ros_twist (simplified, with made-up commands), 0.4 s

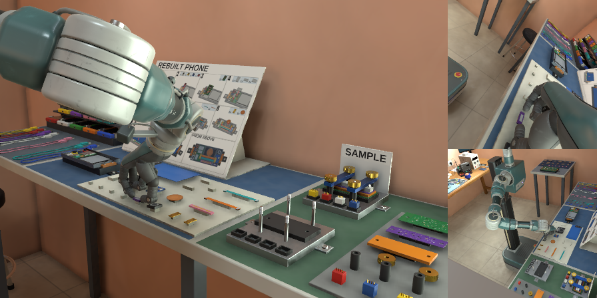R 445 -193 9, 0 0 -100, 0 100 0, 13, tips 17 27 107, 17 67 108, 7 43 74, -10 40 66, -22 39 60. Base. Camera -48 -876 332, 72 65 -25, 68 -74 1

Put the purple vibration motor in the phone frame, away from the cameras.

twist: {linear: {x: 0.000, y: 0.000, z: 0.000}, angular: {x: 0.00, y: 0.00, z: 0.00}}
gripper: {position: 0.007}
thumb: {thumb_x: 0.001, thumb_y: 0.011, thumb_z: 0.000}
index: {index_x: 0.003, index_y: -0.014, index_z: 0.000}
middle: {middle_x: 0.000, middle_y: 0.000, middle_z: 0.000}
ring: {ring_x: 0.000, ring_y: 0.000, ring_z: 0.000}
little: {little_x: 0.000, little_y: 0.000, little_z: 0.000}
cmd_vel: {linear: {x: 0.000, y: 0.000}, angular: {z: 0.000}}
